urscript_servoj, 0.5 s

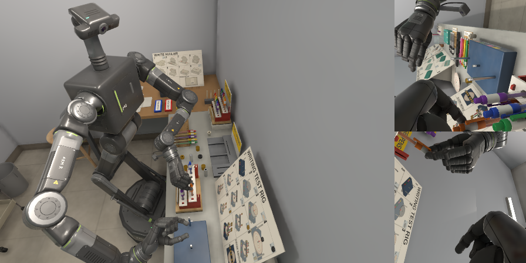R joints 39 72 -84 69 -136 -83 139, 458 -430 234, 97 21 16, -26 87 42, 9, tips 15 30 124, 16 64 125, 6 44 74, -10 41 66, -21 39 60. L joints 59 -4 -92 91 9 -60 8, 415 -224 168, 72 4 -69, -7 100 -2, 1, tips 16 -36 124, 16 -58 126, 7 -45 62, -10 -42 56, -22 -42 51. Torso joints 384. Base. Camera 599 -689 928, -21 71 -67, 97 25 -4
servoj([0.6749, 1.2530, -1.4709, 1.1970, -2.3802, -1.4556, 2.4207]) # right
rq_move(230) # right
set_thumb([0.015, 0.030, 0.124]) # right
set_index([0.016, 0.064, 0.125]) # right
set_middle([0.006, 0.044, 0.074]) # right
set_ring([-0.010, 0.041, 0.066]) # right
set_little([-0.021, 0.039, 0.060]) # right
servoj([1.0339, -0.0733, -1.6057, 1.5883, 0.1513, -1.0465, 0.1338]) # left
rq_move(252) # left
set_thumb([0.016, -0.036, 0.124]) # left
set_index([0.016, -0.058, 0.126]) # left
set_middle([0.007, -0.045, 0.062]) # left
set_ring([-0.010, -0.042, 0.056]) # left
set_little([-0.022, -0.042, 0.051]) # left
set_torso([0.384])
set_base([0.000, 0.000, 0.0000])

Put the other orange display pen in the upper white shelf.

servoj([0.6748, 1.2522, -1.4709, 1.1960, -2.3802, -1.4561, 2.4208]) # right
set_index([0.015, 0.065, 0.125]) # right
set_middle([0.006, 0.044, 0.073]) # right
servoj([1.0326, -0.0739, -1.6069, 1.5872, 0.1488, -1.0451, 0.1347]) # left
rq_move(240) # left
set_thumb([0.016, -0.032, 0.124]) # left
set_index([0.015, -0.062, 0.126]) # left
set_ring([-0.011, -0.043, 0.056]) # left
set_little([-0.021, -0.042, 0.051]) # left
set_base([0.000, 0.000, -0.0001])
